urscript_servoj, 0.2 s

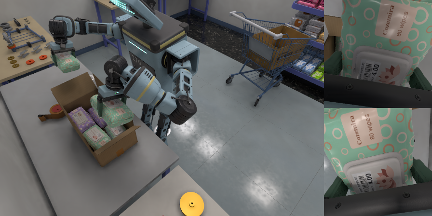R joints 96 53 -63 108 88 -108 -37, 445 -285 428, 18 0 -98, 98 0 18, 95. L joints 95 51 -54 111 85 -112 -36, 446 280 470, 30 -1 -95, 95 -1 30, 97. Torso joints 514. Base. Camera 646 865 1098, -44 -53 -73, -77 64 -1
servoj([1.6817, 0.9245, -1.1015, 1.8917, 1.5398, -1.8898, -0.6395]) # right
rq_move(35) # right
servoj([1.6634, 0.8914, -0.9496, 1.9309, 1.4760, -1.9559, -0.6283]) # left
rq_move(30) # left
set_torso([0.514])
set_base([0.000, 0.000, 0.0000])

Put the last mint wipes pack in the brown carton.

servoj([1.6832, 0.9245, -1.1006, 1.8922, 1.5416, -1.8918, -0.6387]) # right
rq_move(45) # right
servoj([1.6765, 0.8966, -0.9645, 1.9313, 1.4844, -1.9479, -0.6263]) # left
rq_move(40) # left
set_base([0.000, 0.000, 0.0001])
